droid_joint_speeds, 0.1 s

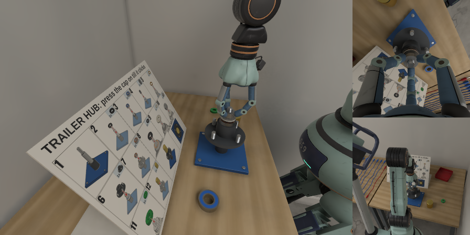R joints -9 7 128 -2 37 -97, 345 53 168, 1 0 -100, -30 95 0, 26, tips 0 -22 146, 17 11 146, -19 11 147. Torso joints 273. Base. Camera 412 484 418, 17 -81 -56, -98 -21 1

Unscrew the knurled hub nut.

[-0.01, 0.01, -0.01, -0.01, 0.01, -2.06, 0.92, 0.000, 0.000, 0.000, 0.000, 0.000, 0.000, 0.000, 0.000, 0.000, 0.000, 0.000, 0.000, 0.00]
